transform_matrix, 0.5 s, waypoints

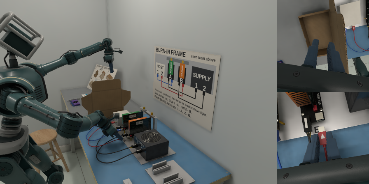R 542 -170 47, 63 6 -78, 11 -99 1, 15. L 599 241 367, 10 -5 -99, -34 -94 1, 19. Base. Camera 284 -1175 669, 33 89 -31, 94 -35 0
right matrix: 0.773 0.109 0.625 0.542 0.089 -0.994 0.064 -0.170 0.628 0.006 -0.778 0.047; gripper: 0.015
left matrix: 0.933 -0.345 0.103 0.599 -0.342 -0.939 -0.046 0.241 0.113 0.008 -0.994 0.367; gripper: 0.019
base: 0.000 0.000 0.000

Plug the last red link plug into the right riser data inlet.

right matrix: 0.758 0.109 0.643 0.557 0.084 -0.994 0.070 -0.169 0.647 0.001 -0.763 0.047; gripper: 0.000
left matrix: 0.936 -0.337 0.098 0.599 -0.334 -0.941 -0.051 0.240 0.109 0.015 -0.994 0.366
base: 0.000 0.000 0.001
